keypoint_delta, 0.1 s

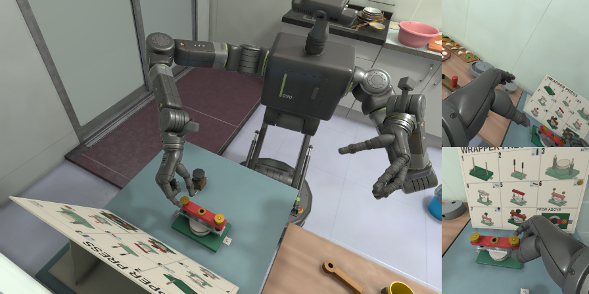R -64 632 424, 51 76 -40, -62 0 -79, 17, tips 15 26 124, 15 73 126, 6 43 75, -10 40 66, -21 39 59. L 330 421 374, -88 40 -27, -26 9 96, 96, tips 15 12 123, 21 -106 124, 4 -106 125, -13 -107 122, -28 -104 102. Camera 1515, 4 71 71, 100 -6 0

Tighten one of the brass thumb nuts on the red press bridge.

R477500499497500495502500502t501501499i500493499m500500500r500500500l499500499 L498498503501501500501501500
